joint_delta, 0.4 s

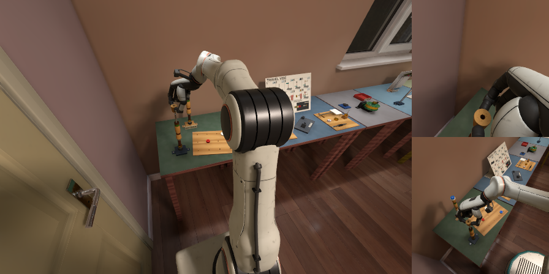R joints 9 17 84 21 63 -48, 711 52 306, -7 36 -93, 98 21 0, 13, tips 24 42 154, 25 89 156, 9 64 90, -15 60 80, -31 60 72. Torso joints 425. Camera 20 128 738, 70 -25 -67, -34 -94 0

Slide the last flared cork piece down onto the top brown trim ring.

R500501506505494497487t501505498i501495498m500500500r500500500l501500500
